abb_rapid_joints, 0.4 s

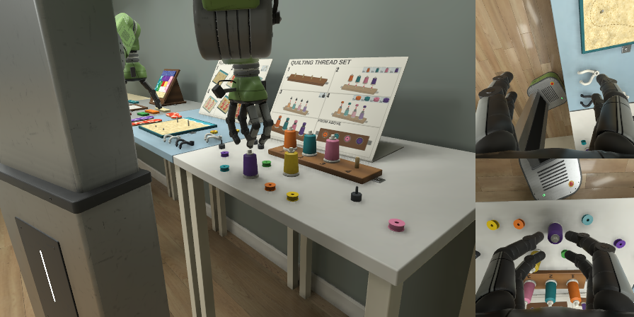R joints -32 -67 86 79 42 -123 3, 288 -71 97, 0 -1 -100, 31 95 -1, 32, tips 18 -24 146, 18 24 146, -18 24 146, -18 -24 146. L joints 41 -27 75 63 123 143 -129, 360 442 136, 0 0 -100, 86 -52 0, 126, tips 18 74 147, 18 -74 147, -18 -74 147, -18 74 147. Torso joints 824. Base. Camera -327 -481 297, 77 56 -32, 58 -82 -5
T_ROB_R: MoveAbsJ [-31.6,-66.7,86.4,79.3,42.3,-123.0,2.5], vmax, fine, tool0;
T_ROB_R: g_MoveTo 32.3;
T_ROB_R: Set_thumb [18.3,-24.2,146.4];
T_ROB_R: Set_index [18.4,24.1,146.4];
T_ROB_R: Set_middle [-18.4,24.4,146.2];
T_ROB_R: Set_ring [-18.4,-24.5,146.3];
T_ROB_L: MoveAbsJ [41.0,-27.0,74.9,62.6,123.4,143.3,-128.7], vmax, fine, tool0;
T_ROB_L: g_MoveTo 126.1;
T_ROB_L: Set_thumb [18.4,74.0,146.6];
T_ROB_L: Set_index [18.4,-74.1,146.5];
T_ROB_L: Set_middle [-18.4,-74.1,146.5];
T_ROB_L: Set_ring [-18.4,74.1,146.5];
Set_torso [823.7];
Set_base [0.0,0.0,0.0];

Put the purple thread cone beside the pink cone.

T_ROB_R: MoveAbsJ [-31.5,-65.3,84.3,78.5,41.2,-120.8,1.2], vmax, fine, tool0;
T_ROB_R: g_MoveTo 32.0;
T_ROB_R: Set_thumb [18.3,-24.0,146.3];
T_ROB_R: Set_index [18.4,24.7,146.4];
T_ROB_R: Set_middle [-18.4,24.8,146.0];
T_ROB_R: Set_ring [-18.4,-24.6,146.2];
Set_base [-0.1,0.1,0.0];
